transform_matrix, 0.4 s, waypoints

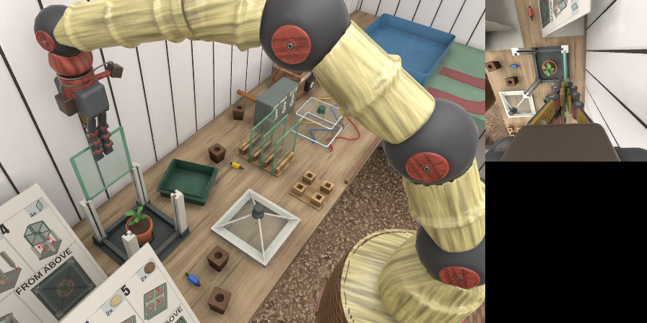R 781 5 295, 0 0 -100, 97 -25 0, 2. Camera 290 434 879, 23 -65 -72, -92 -38 5
matrix: 0.252 0.968 0.004 0.781 0.968 -0.252 -0.001 0.005 0.000 0.004 -1.000 0.295; gripper: 0.002

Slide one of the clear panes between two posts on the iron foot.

matrix: 0.252 0.968 0.001 0.781 0.968 -0.252 -0.002 0.004 -0.002 0.001 -1.000 0.221; gripper: 0.000
